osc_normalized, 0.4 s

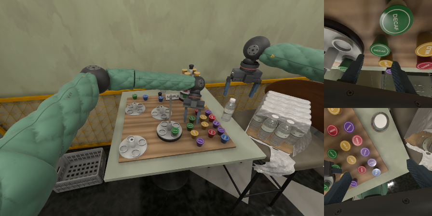R 754 -286 242, 0 0 -100, 0 -100 0, 110. L 707 -75 78, -55 7 -83, -12 -99 0, 54. Base. Camera 151 8 566, 80 11 -59, 14 -99 0

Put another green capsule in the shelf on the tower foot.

[-0.002, 0.003, 0.003, 0.000, 0.000, 0.000, -1.00, -0.003, 0.002, -0.026, -0.001, 0.010, -0.001, 0.01, 0.000, 0.000, 0.000]
